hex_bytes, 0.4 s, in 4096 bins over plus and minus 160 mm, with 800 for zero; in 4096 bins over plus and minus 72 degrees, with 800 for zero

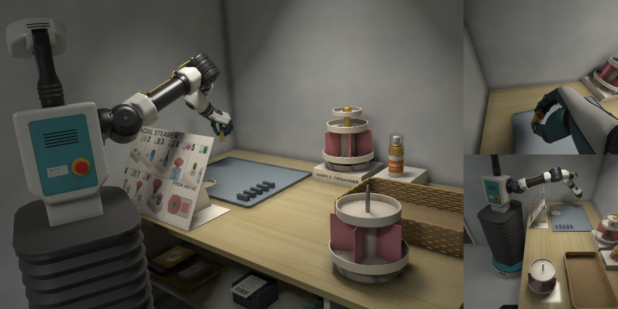R -82 446 1860, -5 92 39, 98 -2 18, 15, tips 15 31 124, 23 60 125, 7 61 126, -9 40 59, -20 38 57. Base. Camera 1399, -2 28 96, 100 9 0

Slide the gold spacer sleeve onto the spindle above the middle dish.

93BA7A42D78A7D48E3FF3800800800800800800800800800800800800800800800800800800
